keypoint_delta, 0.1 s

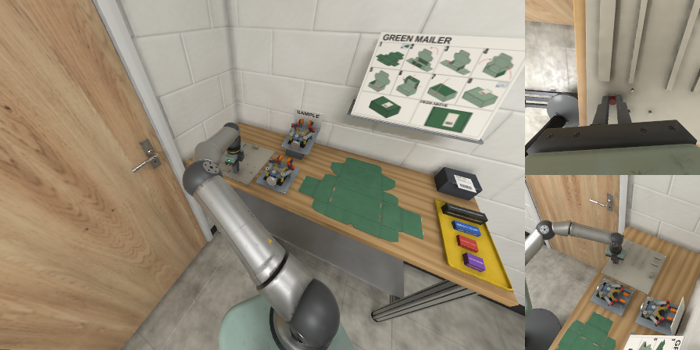R -136 612 674, 0 100 0, 32 0 95, 13. Base. Head -21 44. Camera 627, 0 69 72, 100 0 0

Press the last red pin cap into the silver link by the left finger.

R501493500504500512496500488 E501500
